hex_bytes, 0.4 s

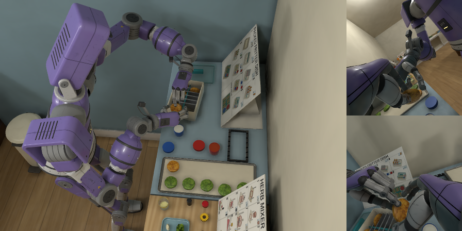R -81 1236 933, 23 50 83, 96 -1 -26, 63, tips 15 8 125, 24 86 126, 6 86 126, -10 40 64. L -77 1218 952, -13 87 -48, 23 50 83, 1, tips 15 -36 125, 16 -60 126, 6 -44 70, -10 -41 62. Base. Camera 1395, -6 81 59, 100 8 0

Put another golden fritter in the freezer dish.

7DD80B7AA8008008005638008008008008008008008008008008008008067EF7C1800800800FFF800800800800800800800800800800800800800800800
